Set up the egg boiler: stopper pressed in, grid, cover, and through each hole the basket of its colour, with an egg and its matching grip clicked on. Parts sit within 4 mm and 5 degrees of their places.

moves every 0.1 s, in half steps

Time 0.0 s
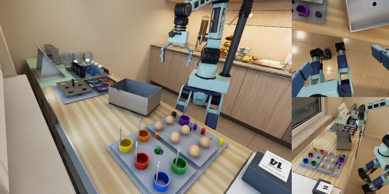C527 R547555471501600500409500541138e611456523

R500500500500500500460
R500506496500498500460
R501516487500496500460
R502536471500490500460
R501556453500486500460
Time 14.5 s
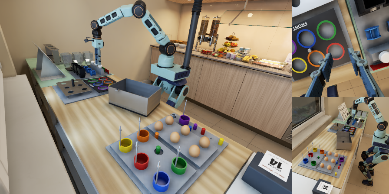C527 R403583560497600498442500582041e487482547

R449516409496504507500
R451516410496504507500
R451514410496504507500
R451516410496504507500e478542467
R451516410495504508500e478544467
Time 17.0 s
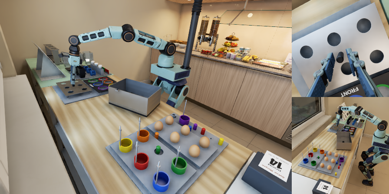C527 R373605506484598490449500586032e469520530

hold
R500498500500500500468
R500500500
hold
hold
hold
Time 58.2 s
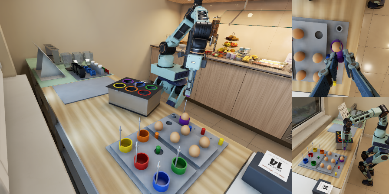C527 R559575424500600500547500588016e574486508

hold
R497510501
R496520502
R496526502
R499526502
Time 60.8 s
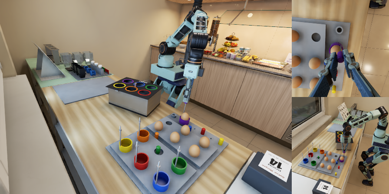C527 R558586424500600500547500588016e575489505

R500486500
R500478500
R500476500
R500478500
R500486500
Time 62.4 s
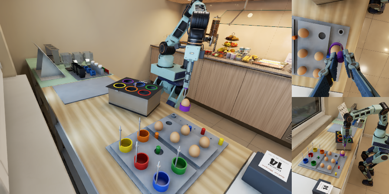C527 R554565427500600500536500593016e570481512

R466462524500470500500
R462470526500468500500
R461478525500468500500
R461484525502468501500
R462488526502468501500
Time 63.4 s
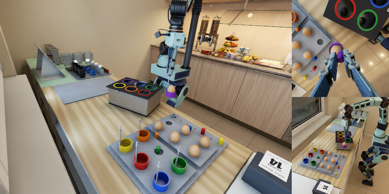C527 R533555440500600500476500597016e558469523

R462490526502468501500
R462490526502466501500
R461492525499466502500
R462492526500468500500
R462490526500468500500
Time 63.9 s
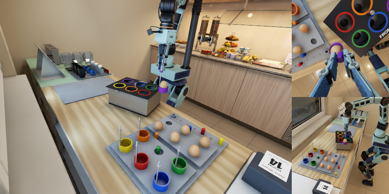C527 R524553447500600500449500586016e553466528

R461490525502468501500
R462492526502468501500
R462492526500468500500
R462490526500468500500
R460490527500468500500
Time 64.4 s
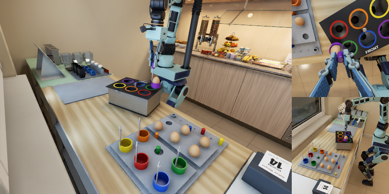C527 R513551454500600500425500567016e548463533

R462492526500468500500
R463492524500468500500
R462490526502468501500
R461492525502468501500
R461492525500468500500
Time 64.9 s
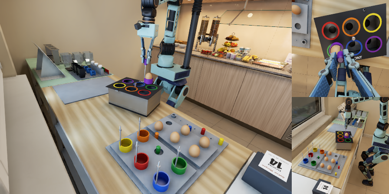C527 R502548461500600500407500538016e544462537

R462492526500466500500
R462490526500466500500
R462490526501468503500
R461492525501468503500
R462492526500468500500
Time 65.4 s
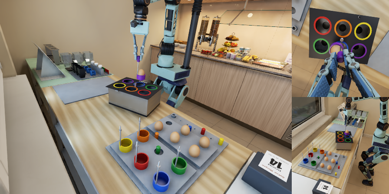C527 R491546468499600499400499507016e540461540

R462490526500468500500
R461490525502468501500
R461492525502468501500
R462494526500468500500
R465498525500468500500
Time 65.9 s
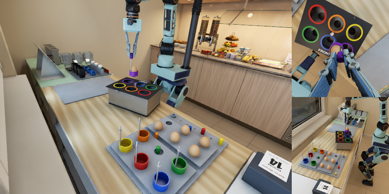C527 R480544475500600499403500476016e537461542

R467504522502470501500
R472514518502476501500
R476522516500480500500e497502493
R483530513500486500500
R490536505501492503500
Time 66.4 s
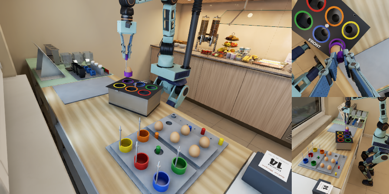C527 R473548480500600499410500455016e535461541

R495530504501496503500
R499518502500498500500
hold
R500502500
hold
hold
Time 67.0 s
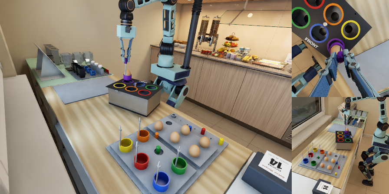C527 R473553481500600499411499454016e534462540

R501500498
R502510497499498497500
R502524497500498496500
R501544498
R498560499
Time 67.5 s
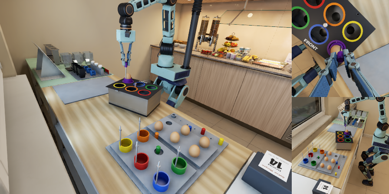C527 R473560480502600500412501453016e533463537

R500568500
R500564500
R500552500
R500538500500500500500
R500528500
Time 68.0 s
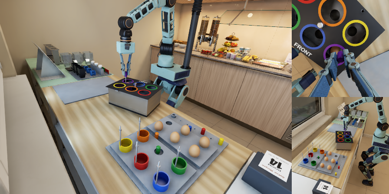C527 R473575480502600500412502453016e531465532

R500520500
R500510500
hold
hold
R502504501500500500514
hold
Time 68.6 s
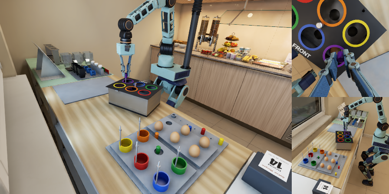C527 R473577480502600500412501453017e530466531

hold
hold
R500494500
R500484500
R500468500e510496506
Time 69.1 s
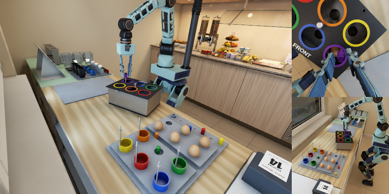C527 R473576480502600500412501453030e531465532

R500450500
R500448500
R499460502
R500480500
hold
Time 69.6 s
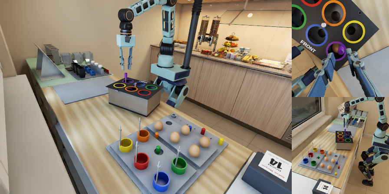C527 R473565480502600500412501453030e533464535

hold
R500500500
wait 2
B500502500
B500505500
B500508500
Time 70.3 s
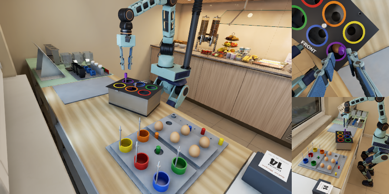C527 R474565479502600500412501453030e534464534

B500511500
B500513500
B500515500
B500518499
B500520499
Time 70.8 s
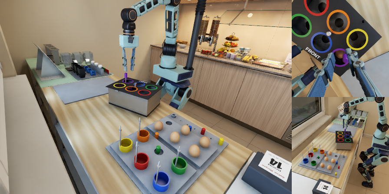C527 R479565474502600500412501453030e538464529

B500522500
B500525500
B500527500
B501529499
B501530499
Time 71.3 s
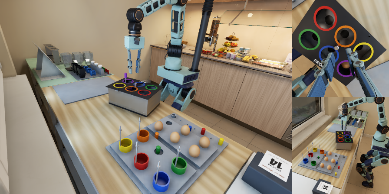C527 R487565463502600500412501453030e547464518

B500532500
B500534500
R500500500 B500534499
B500536499
B500537500
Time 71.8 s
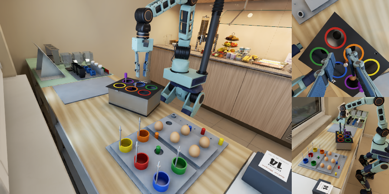C527 R498565451502600500412501453030e559464504

B500538500
B500538499
B500539499
B501539499
B501540500
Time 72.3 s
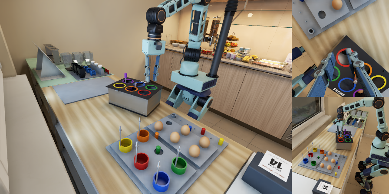C527 R513565433502600500411501454030e573464487

B500539500
B500539499
B500538499
B500538500
B500537500
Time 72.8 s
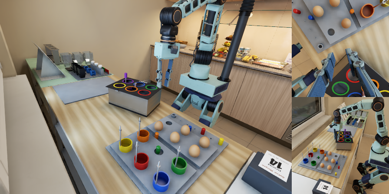C527 R525565418502600500411501454030e587464471

B500537499
B500536499
B500534500
B501533500
B501532499
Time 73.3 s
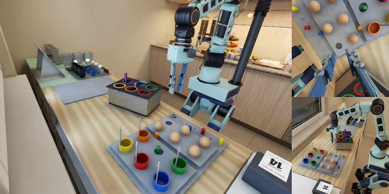C527 R539565402502600500411501454030e599464456

B500529499
B500527500
B500526500
B500524500
B500522499
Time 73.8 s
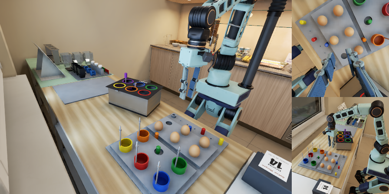C527 R548565390502600500411501454030e609464445

B500519499
B500517500
B500515500
B500512500
B500509500
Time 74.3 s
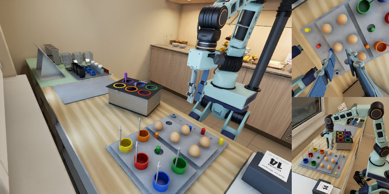C527 R554565384502600500411501454030e614464438

B500507500
B500505500
hold
hold
hold
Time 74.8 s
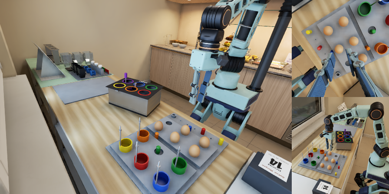C527 R555565382502600500411501454030e616464436

R493506503500504500530
R486516508500508500500
R473530513500516500500
R460540518500524500500
R451552521500528500500
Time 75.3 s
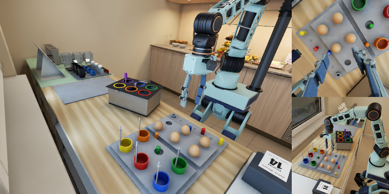C527 R550571385502600500406502465060e613466433

R445558524501532503500
R442560528501534503500
R442560528499534502500
R442560528499534502500
R444560526499534502500
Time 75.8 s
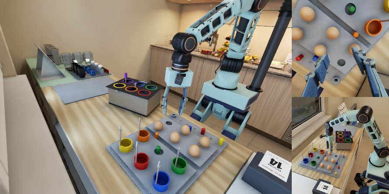C527 R534587392501600500400501496060e602473424

R449554525501530503500e463536469
R456546522502526501500e469534474
R470532514499518502500e477524483
R480520509499510502500e485512493
hold
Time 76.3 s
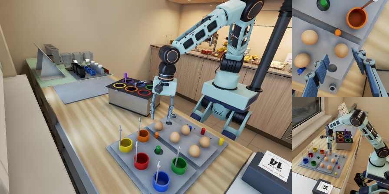C527 R524598397500600500401500517060e594481419

R497502501500502500500
hold
hold
R502512501
R502524501500500500493
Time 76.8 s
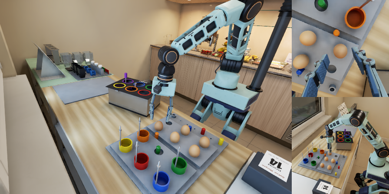C527 R523599397500600500402500518060e594481418

R501536503
R502540504
R502538504
R500528500
R500514500
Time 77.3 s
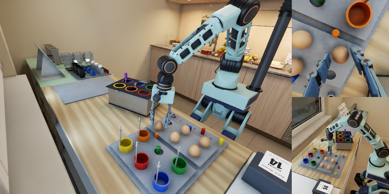C527 R524608398500600500402500518053e590485416

hold
hold
R500500500500500500486
hold
hold
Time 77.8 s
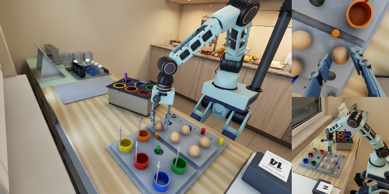C527 R524609398500600500402500518048e590485416

hold
hold
hold
R500490500
R499476497
R496458495499504502500
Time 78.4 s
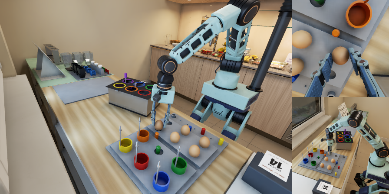C527 R524607397500600500402500518042e591484417

R493448493500510500500
R484450488500516500500
R477464481500524500500e504510486
R473482476500530500500
R470494472500532500500
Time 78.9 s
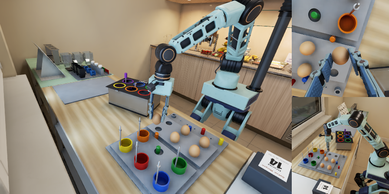C527 R519596393500600500407500536042e593484416

R468500473500534500500
R469504474500534500500
R469506474500532500500
R469506474500532500500
R473506476499530502500
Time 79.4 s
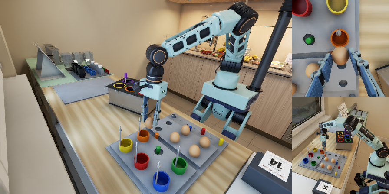C527 R510597386500600500423500563042e587494410

R478506479499526502500
R484502485499518502500
R489502491500510500500
hold
hold
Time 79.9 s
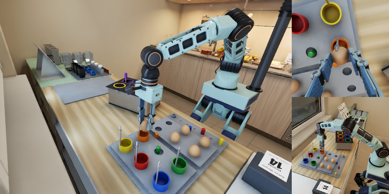C527 R506598382500600501433500574042e585498408

R500498500497500501500
hold
R500500500
hold
hold
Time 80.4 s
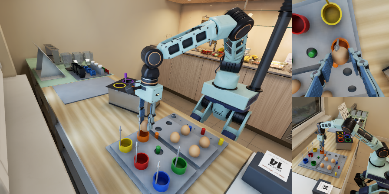C527 R506598382500600499433500574042e585498408

R497510498
R493522496
R493532496
R495534497
R497528498
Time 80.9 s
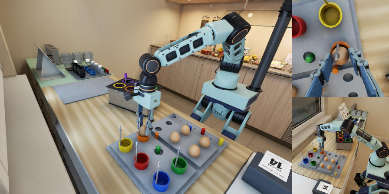C527 R505605381500600500433500574042e582502407

R498518499
R500508500
hold
R500500500
hold
R500500500500500500511
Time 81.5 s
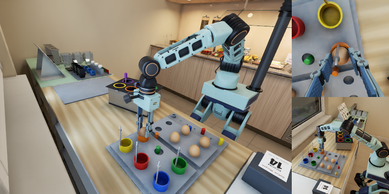C527 R505607381500600499433500574042e582503407

hold
hold
hold
R500498500
R500486500
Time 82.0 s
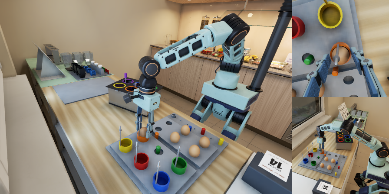C527 R505606381500600499433500574053e582503407

R500472500e508492498
R506450502500502500500
R516440501500504500480
R538456507500512500500
R556488512503518499500
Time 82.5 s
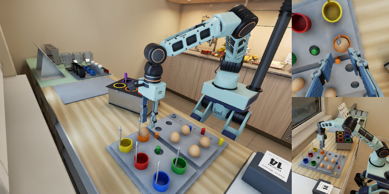C527 R511595382500600499438500578035e588495408

R561524512503520499500
R553550510500518500500
R533550507500512500500
R513534501501504498500
R502518501
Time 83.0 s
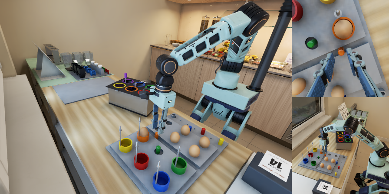C527 R520604384500600500447500585033e595493406

hold
hold
hold
R500508500
R501516503500500500496
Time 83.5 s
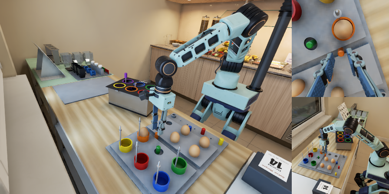C527 R520606384500600500447500585033e594494406

R501526503e498514492
R500530500e498516489
R500526500
R500518500
R500510500
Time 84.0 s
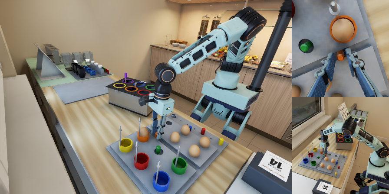C527 R520613384500600500447500585029e593497404

hold
hold
R500500500500500500471
hold
hold
hold
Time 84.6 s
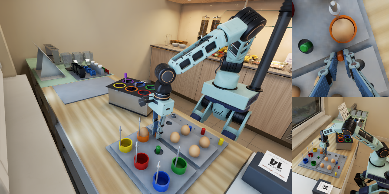C527 R520613385500600500447500585017e592497404

hold
hold
hold
hold
R500488500
R500472500
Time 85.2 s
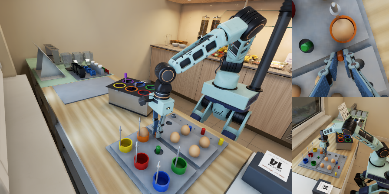C527 R520611385500600500447500585016e593497404

R498446499
R495424497
R484408495
R470404491e498486515
R455408486e482502510
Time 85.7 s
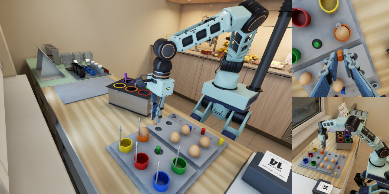C527 R515589383500600500447500585016e595490408

R445420479e464516508
R437434477e449530506
R439452476
R452470482
R470484488
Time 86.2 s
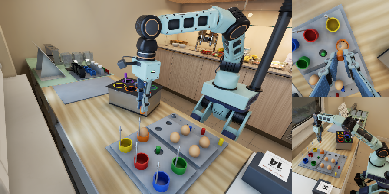C527 R501574377500600501447499585016e583498410

R485494493
hold
hold
hold
R500510500
R500520500
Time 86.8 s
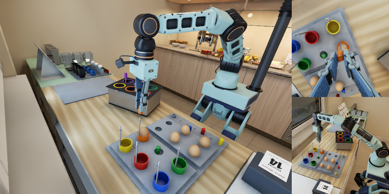C527 R500574377500600500447500585016e581499410

R500528500
R498526499
R498522499
R499518502
R499510502
